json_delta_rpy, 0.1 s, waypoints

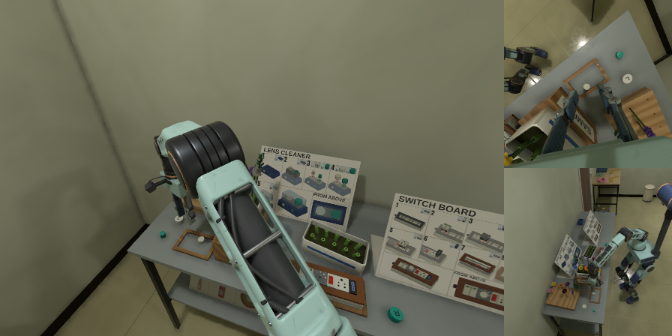R 585 280 952, 0 0 -100, 73 68 0, 47. Base. Camera 7 123 1536, 81 -11 -57, -14 -99 0

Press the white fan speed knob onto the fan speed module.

{"arm": {"position": {"x": 5.9, "y": -6.0, "z": -26.6}, "rotation": {"roll": 0.5, "pitch": -0.5, "yaw": 5.2}}, "base": {"forward": 0.2, "left": 0.4, "turn_left": 0.0}}
